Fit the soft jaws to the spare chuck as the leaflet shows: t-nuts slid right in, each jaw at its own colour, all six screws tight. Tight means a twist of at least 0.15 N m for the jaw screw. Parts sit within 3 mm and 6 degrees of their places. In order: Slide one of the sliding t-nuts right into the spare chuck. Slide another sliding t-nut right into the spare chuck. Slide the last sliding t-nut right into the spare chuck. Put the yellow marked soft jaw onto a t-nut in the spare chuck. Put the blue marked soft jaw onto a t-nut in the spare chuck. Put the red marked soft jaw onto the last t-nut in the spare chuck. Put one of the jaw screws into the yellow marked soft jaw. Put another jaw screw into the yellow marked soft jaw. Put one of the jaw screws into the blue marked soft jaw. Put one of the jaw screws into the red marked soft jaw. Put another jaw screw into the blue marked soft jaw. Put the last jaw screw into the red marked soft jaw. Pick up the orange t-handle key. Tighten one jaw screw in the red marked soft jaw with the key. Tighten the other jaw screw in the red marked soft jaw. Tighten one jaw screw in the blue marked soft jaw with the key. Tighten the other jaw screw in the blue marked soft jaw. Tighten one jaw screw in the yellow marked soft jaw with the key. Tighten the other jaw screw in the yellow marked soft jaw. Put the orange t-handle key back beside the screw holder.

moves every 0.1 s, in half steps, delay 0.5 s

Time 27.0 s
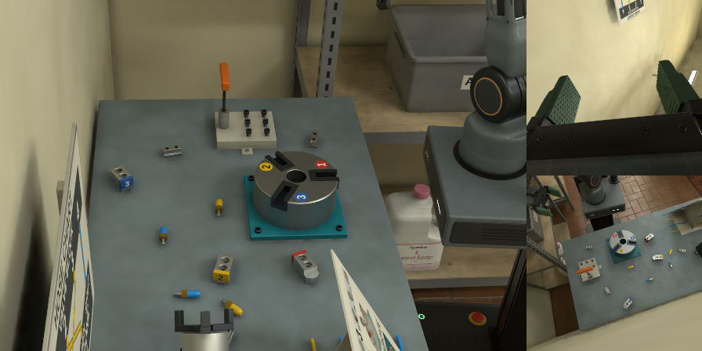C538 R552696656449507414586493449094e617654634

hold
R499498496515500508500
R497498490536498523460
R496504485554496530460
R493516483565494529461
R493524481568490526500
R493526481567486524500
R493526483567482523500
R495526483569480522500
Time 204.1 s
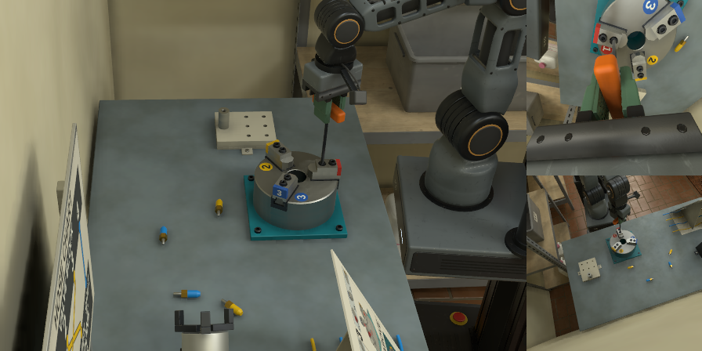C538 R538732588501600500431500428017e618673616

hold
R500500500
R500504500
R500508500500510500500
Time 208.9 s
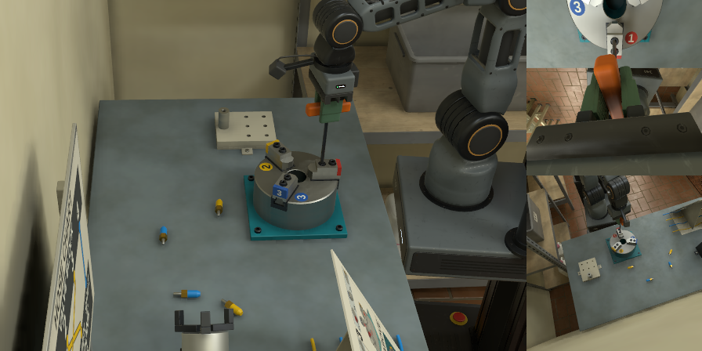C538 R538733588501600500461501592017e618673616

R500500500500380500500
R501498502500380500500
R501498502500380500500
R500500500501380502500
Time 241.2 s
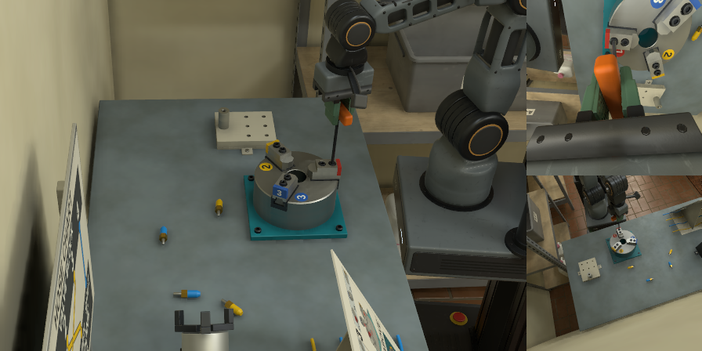C538 R544734588500600500401500483017e623673618

R498500501500620500500
R500500500500618500500
R500500500501618502500
R500500500501618502500
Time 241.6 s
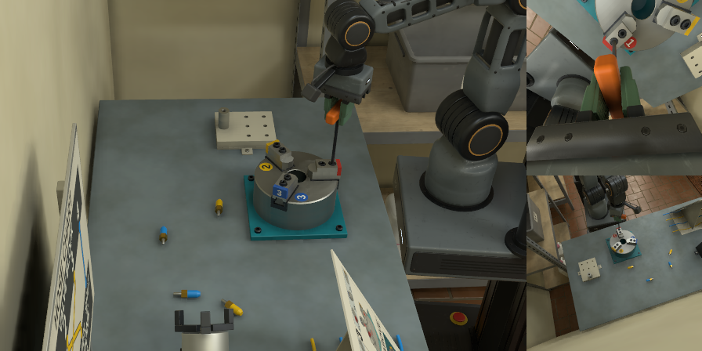C538 R543734588501600500417501556017e622673617

R500500500498618501500
R501500502498618501500
R500500500498618501500
R500500500500614500500
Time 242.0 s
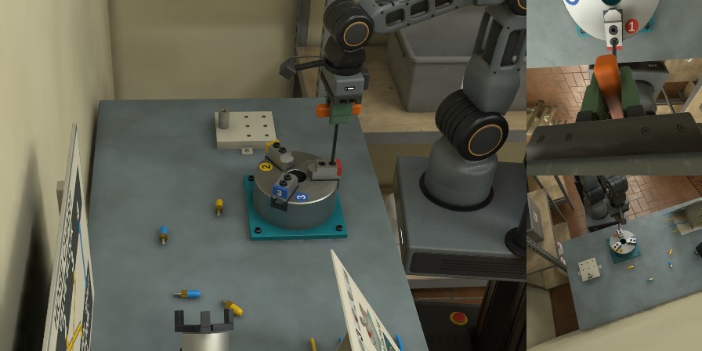C538 R543734589501600500489500599017e622673617

R500500500500586500500
R500500500500556500500
R500500500500544500500
R500500500500540500500
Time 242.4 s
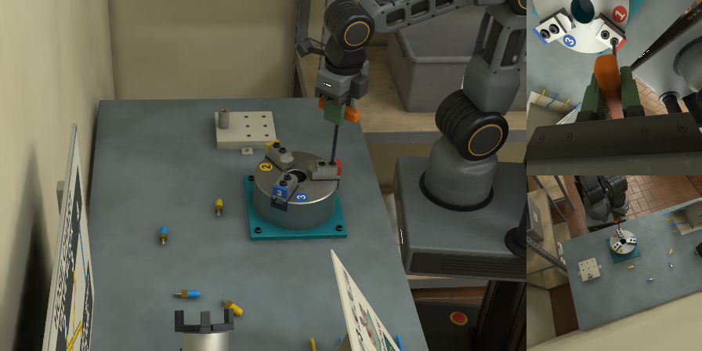C538 R543734589501600499568500573017e622673617

R500500500500540500500
R500500500500540500500
R500500500500540500500
R500500500500488500500
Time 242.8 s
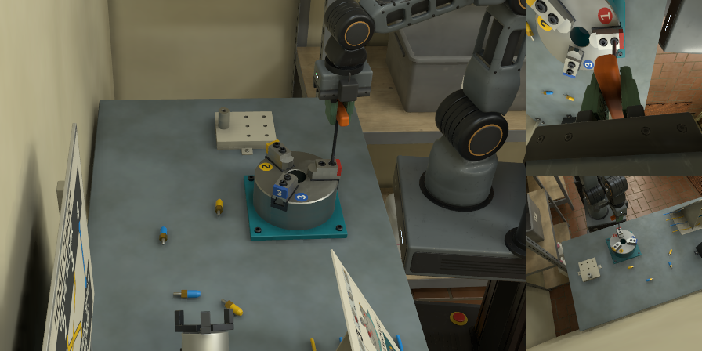C538 R543734589501600499598499518017e623673617

hold
R500500500500486500500
hold
hold
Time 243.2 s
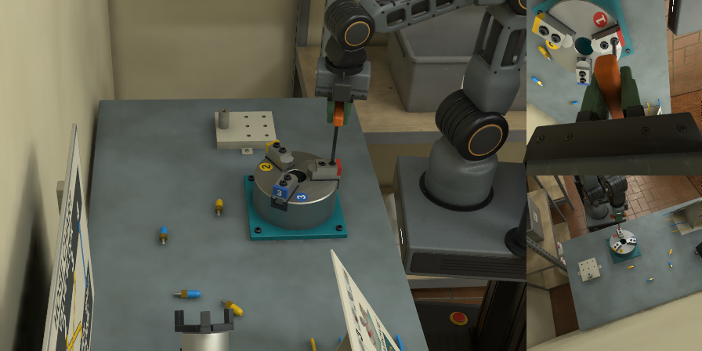C538 R543734589501600499599499488017e623673617

R500498500500520500500
R500498500500542500500
R500500500500552500500
R500500500500550500500
R500500500500532500500
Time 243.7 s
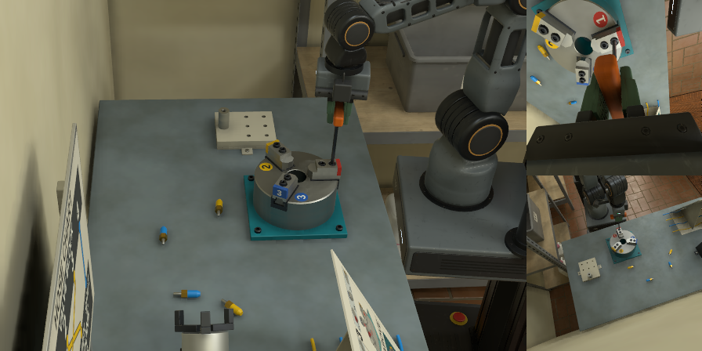C538 R543734589501600500600499493017e623673617

R500500500500514500500
hold
hold
R500492500500484500500
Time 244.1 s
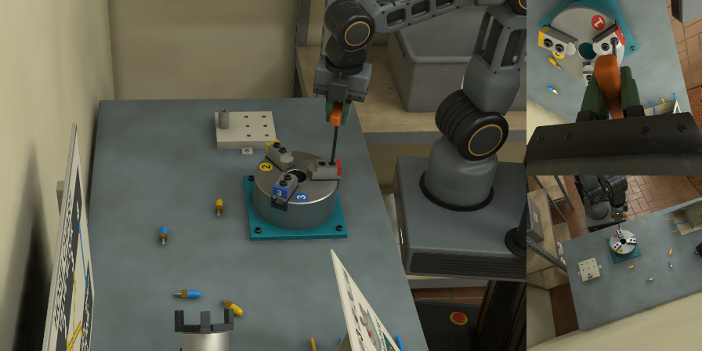C538 R544734589501600500595499470017e623673617

R500486500500462500500
R500476500500428500500
R498476501500400500500
R497484499500384500500
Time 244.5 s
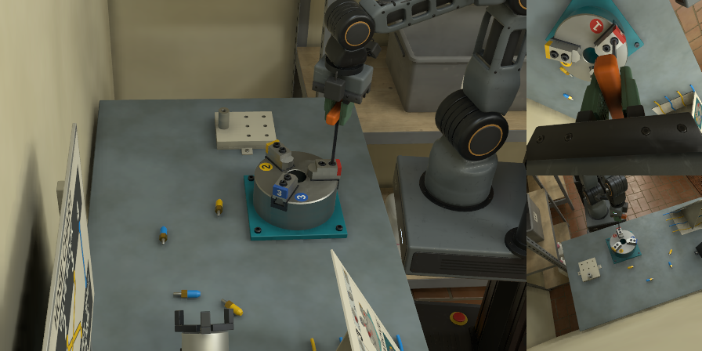C538 R544734589501600500590499457017e623673618

R495494497500382500500
R492500496500382500500
R487500494500382500500
R485500492500382500500
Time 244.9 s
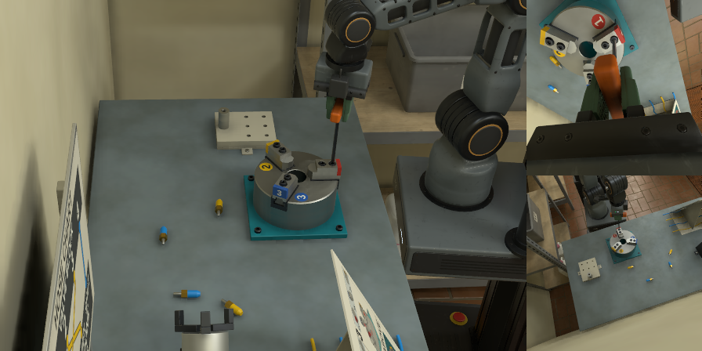C538 R543730589501600500600499493017e623673618

R482500489500382500500
R477500488500382500500
R476500485500382500500
R474500483500382500500
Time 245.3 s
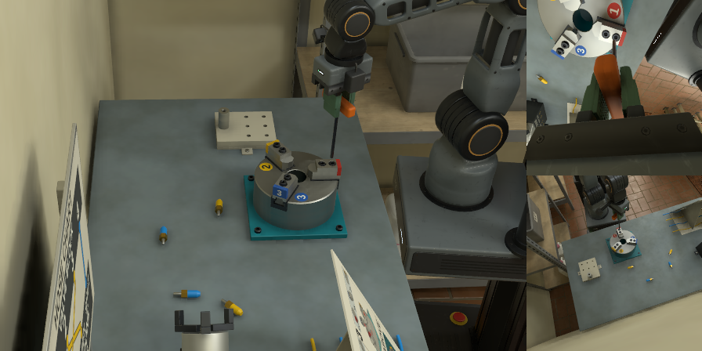C538 R542729588501600500570500571017e621673617

R474500483500382500500
R472500484500382500500
R472500484501380502500
R472500484501382502500
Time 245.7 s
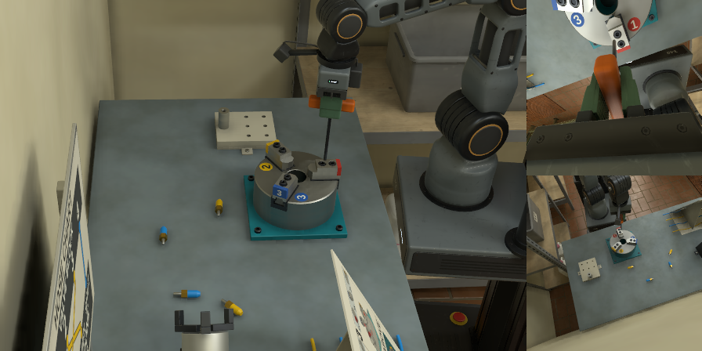C538 R538729586501600500492500600017e616673615

R472500484500382500500
R472502486500382500500
R475504487500382500500
R479504488498382501500
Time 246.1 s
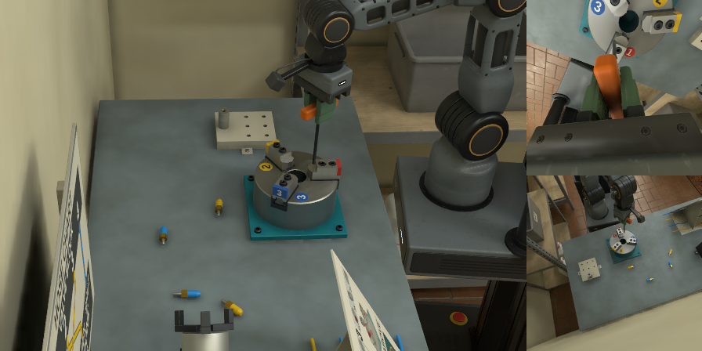C538 R532729582501600500419501558017e610673613

R481504487498382501500
R484504490500382500500
R487502494501382502500
R491502497501382502500
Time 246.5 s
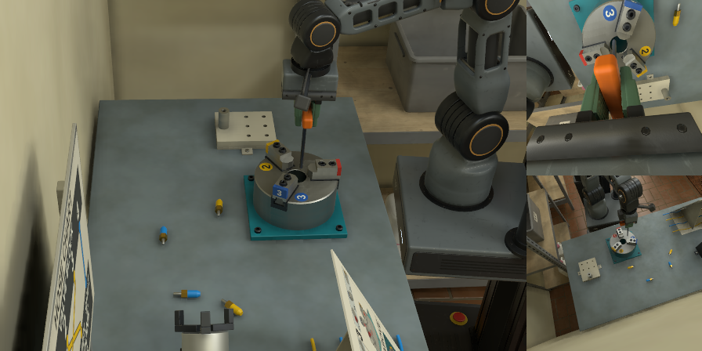C538 R527730579501600500401501486017e605673611

R495500497500390500500
R497500499500430500500
R498500501500474500500
hold
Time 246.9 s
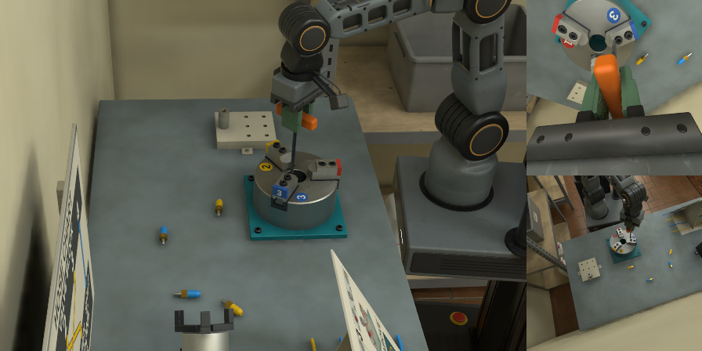C538 R523730576501600500446500416017e601674609

R500498500
R500500500500500500500
R500506500
R500512500500506500500
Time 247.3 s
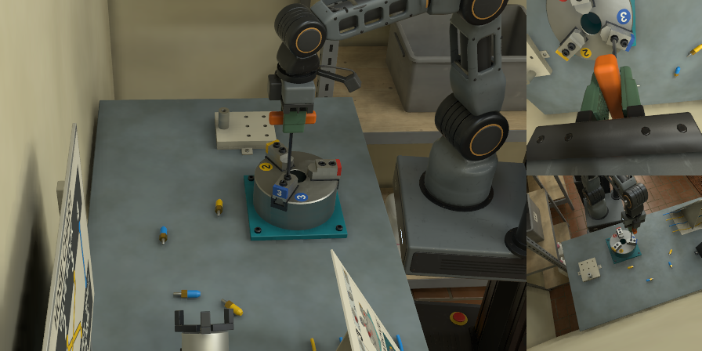C538 R522731576500600500517500401017e600674608

R499510498500548500500
R502504499500592500500
R502500499500612500500
R500500500500616500500
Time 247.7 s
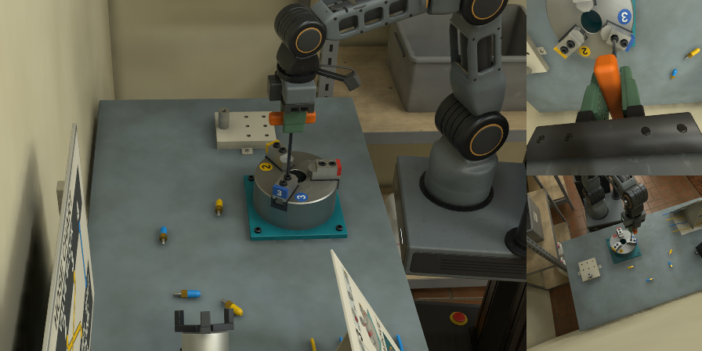C538 R521731576500600500517500401017e600674608

R500500500499616498500
R500500500499618498500
R500500500500618500500
R500500500500618500500
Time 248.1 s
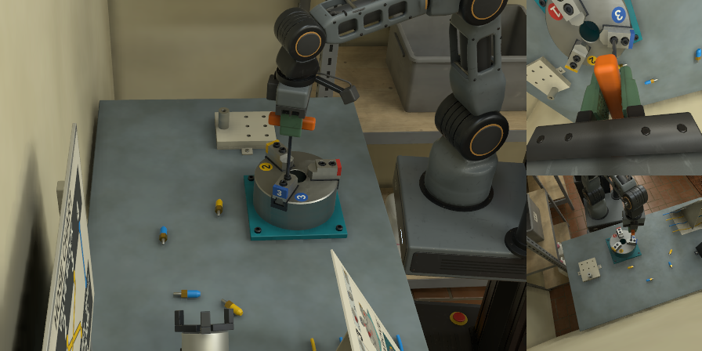C538 R522733576500600500463500407017e600674608

R500500500499618498500
R500500500499618498500
R500500500499618498500
R500500500500618500500
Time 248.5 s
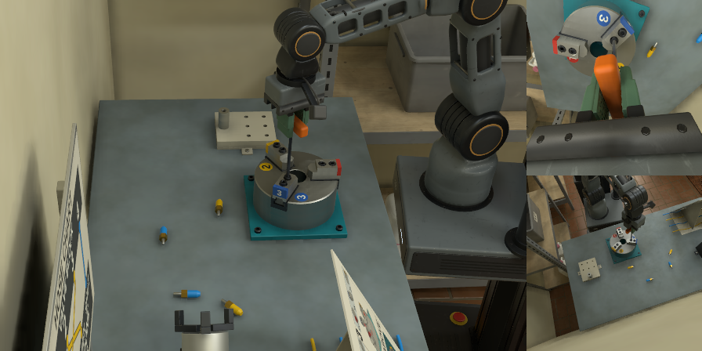C538 R521733576501600500410500457017e599674608

R500500500499618498500
R500500500499618498500
R500500500500618500500
R500500500500618500500
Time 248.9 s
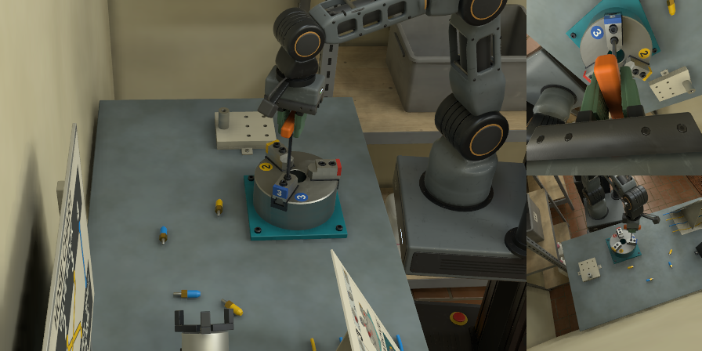C538 R521733576501600500409501541017e599674608

R500500500500618500500
R500500500499618498500
R500500500500618500500
R500500500500618500500
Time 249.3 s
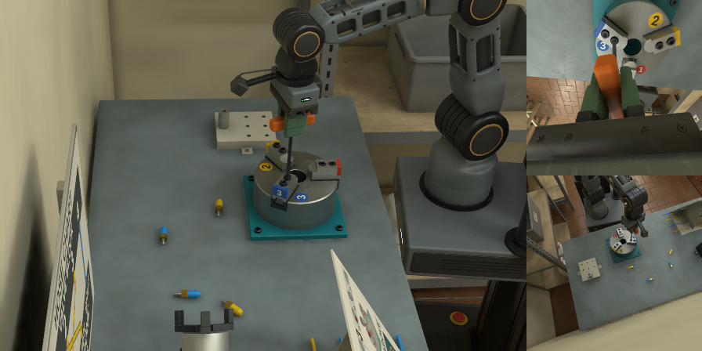C538 R521733576501600500482501598017e599674608

R500500500500618500500
R501500502498618501500
R501500502498618501500
R500500500500618500500
